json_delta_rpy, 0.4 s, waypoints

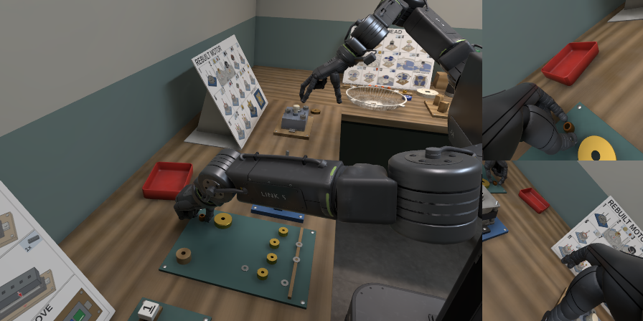R 452 -118 173, 0 0 -100, 98 18 0, 81, tips 13 -11 103, 20 88 105, 6 90 105, -8 34 56, -18 33 50. L 660 277 21, -6 -23 -97, -97 24 0, 10, tips 12 -23 104, 13 -56 105, 5 -36 62, -8 -34 55, -18 -33 50. Base. Camera 438 774 482, 23 -83 -51, -96 -27 2

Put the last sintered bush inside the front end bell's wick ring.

{"right": {"position": {"x": 0.0, "y": -0.1, "z": 0.0}, "index": {"index_x": 0.2, "index_y": 1.2, "index_z": -0.5}, "middle": {"middle_x": 0.1, "middle_y": 0.0, "middle_z": 0.0}, "ring": {"ring_x": 0.0, "ring_y": 0.0, "ring_z": 0.1}, "little": {"little_x": 0.3, "little_y": 0.1, "little_z": -0.7}}, "left": {"position": {"x": 0.1, "y": 0.0, "z": 0.0}, "rotation": {"roll": 0.1, "pitch": 0.0, "yaw": 0.0}, "grip": 0.00, "thumb": {"thumb_x": 0.0, "thumb_y": -6.0, "thumb_z": 0.0}, "index": {"index_x": 0.0, "index_y": 6.7, "index_z": 0.1}, "middle": {"middle_x": 0.0, "middle_y": -0.3, "middle_z": -0.4}, "ring": {"ring_x": 0.0, "ring_y": -0.1, "ring_z": -0.4}, "little": {"little_x": 0.2, "little_y": 0.0, "little_z": 0.0}}}
